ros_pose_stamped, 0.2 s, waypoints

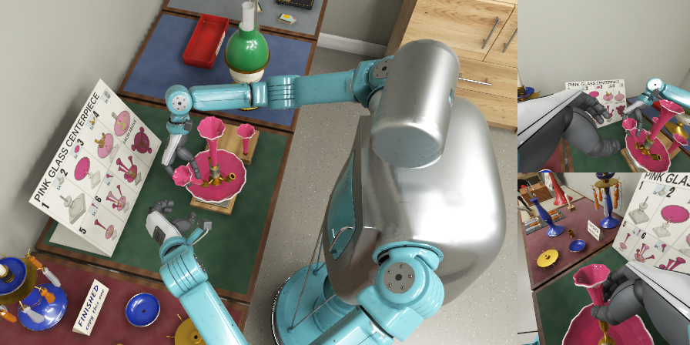R 516 -131 173, -62 38 -69, 78 43 -47, 16, tips 14 30 124, 24 61 125, 6 60 125. L 496 61 346, -23 -73 -65, -96 29 0, 40, tips 15 -19 125, 24 -74 126, 6 -75 125. Base. Camera 308 537 1308, 2 -53 -85, -100 -9 4
right_pose: {position: {x: 0.5155, y: -0.1314, z: 0.1731}, orientation: {x: -0.535, y: -0.747, z: 0.030, w: 0.394}}
right_gripper: {position: 0.0158}
right_thumb: {thumb_x: 0.0145, thumb_y: 0.0297, thumb_z: 0.1244}
right_index: {index_x: 0.0238, index_y: 0.0608, index_z: 0.1251}
right_middle: {middle_x: 0.0062, middle_y: 0.0602, middle_z: 0.1254}
left_pose: {position: {x: 0.4958, y: 0.0606, z: 0.3464}, orientation: {x: 0.540, y: -0.730, z: 0.248, w: 0.338}}
left_gripper: {position: 0.0404}
left_thumb: {thumb_x: 0.0150, thumb_y: -0.0190, thumb_z: 0.1246}
left_index: {index_x: 0.0236, index_y: -0.0743, index_z: 0.1255}
left_middle: {middle_x: 0.0061, middle_y: -0.0746, middle_z: 0.1250}
base: {forward: 0.0000, left: 0.0000, turn_left: 0.000}

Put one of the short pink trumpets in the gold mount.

right_pose: {position: {x: 0.5154, y: -0.1317, z: 0.1730}, orientation: {x: -0.535, y: -0.747, z: 0.030, w: 0.394}}
right_gripper: {position: 0.0184}
right_thumb: {thumb_x: 0.0145, thumb_y: 0.0290, thumb_z: 0.1243}
right_index: {index_x: 0.0238, index_y: 0.0631, index_z: 0.1251}
right_middle: {middle_x: 0.0063, middle_y: 0.0623, middle_z: 0.1255}
left_pose: {position: {x: 0.4959, y: 0.0608, z: 0.3463}, orientation: {x: 0.540, y: -0.730, z: 0.248, w: 0.338}}
left_gripper: {position: 0.0402}
left_thumb: {thumb_x: 0.0149, thumb_y: -0.0194, thumb_z: 0.1248}
left_index: {index_x: 0.0236, index_y: -0.0745, index_z: 0.1255}
left_middle: {middle_x: 0.0061, middle_y: -0.0750, middle_z: 0.1251}
